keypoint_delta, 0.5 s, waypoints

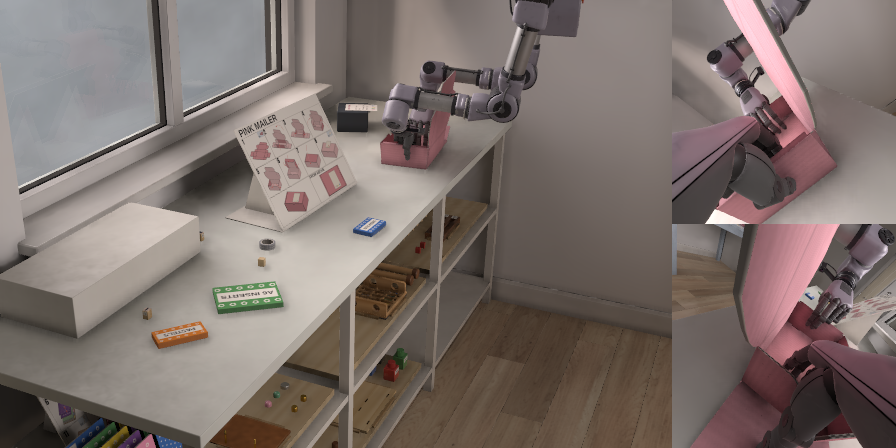R 317 998 2946, 2 100 -2, -33 -1 -94, 90, tips 15 -7 124, 25 98 126, 5 99 124, -15 99 122, -39 97 106. L 242 970 2738, 3 98 20, -35 20 -92, 5, tips 15 -36 124, 21 -57 124, 5 -56 124, -12 -45 58, -28 -40 51. Base. Camera 1793, 0 41 91, 100 -1 0

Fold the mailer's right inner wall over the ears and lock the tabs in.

R503511501501499495503500504t499502500i500500500m500499502r500500500l500500500 L499514499511499502507501493t501492498i500499500m500501500r500501499l500500500 B500500500
